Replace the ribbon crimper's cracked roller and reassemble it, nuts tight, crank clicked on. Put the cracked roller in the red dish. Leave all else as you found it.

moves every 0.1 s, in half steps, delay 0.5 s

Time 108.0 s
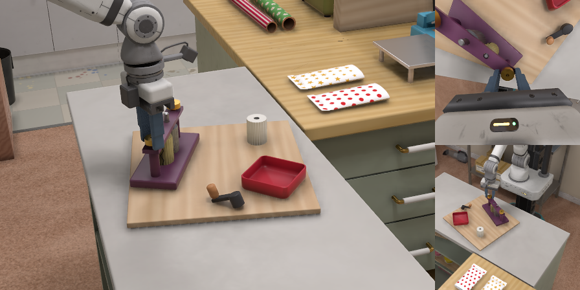C528 R465648544500600500556500417034e389545512

R500498500500400500500
R500498500498392501500
R500498500498392499500
R500498500499390498500
R500498500499390498500
R500498500498390499500
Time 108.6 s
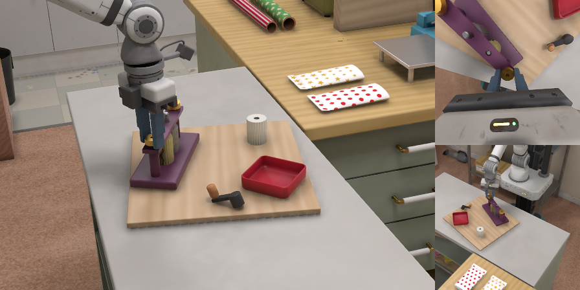C528 R465648544500600500574500433028e389545512

R500498500498390499500
R500498500500390500500
R500498500500390500500
R500498500498390501500
R500498500498390499500
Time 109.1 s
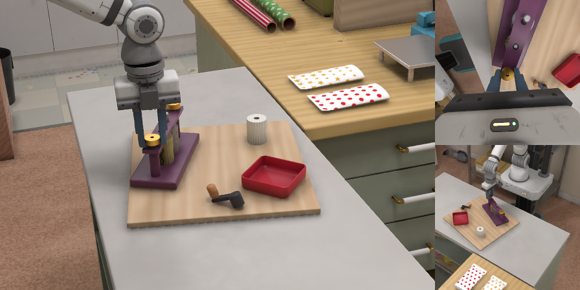C528 R466648544500600500596500529028e389545512

R498498501498390499500
R498498501498390501500
R498498499498390501500
R499498498498390501500
R499498498498390499500
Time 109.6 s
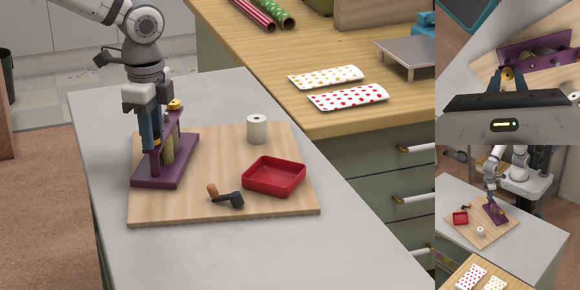C528 R466648544500600500534500594028e389545512

R499498498498390499500
R499498498498390499500
R499498498498390499500
R499500498498390499500
R499500498498390499500
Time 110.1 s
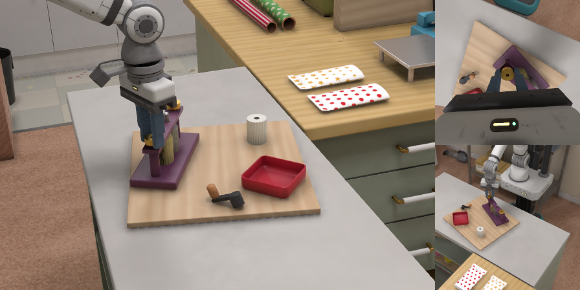C528 R466648544500600500428500570028e389545512

R499500498498390499500
R499498498499390498500
R499498498500390500500
R500498500498390501500
R500500500498390499500
